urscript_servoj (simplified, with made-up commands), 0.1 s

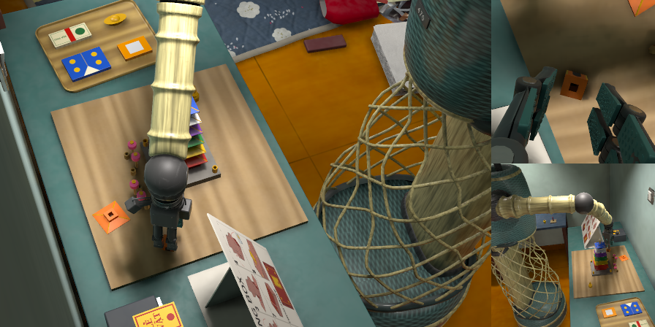R joints 92 0 47 79 102 48 96, 731 149 78, 1 1 -100, -38 -93 -1, 47. Torso joints 822. Camera 821 884 1478, -18 -52 -83, -97 22 7
servoj([1.5987, 0.0006, 0.8280, 1.3732, 1.7804, 0.8424, 1.6719])
rq_move(148)
set_torso([0.822])

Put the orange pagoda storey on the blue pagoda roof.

servoj([1.5911, -0.0020, 0.8254, 1.3657, 1.7768, 0.8393, 1.6707])
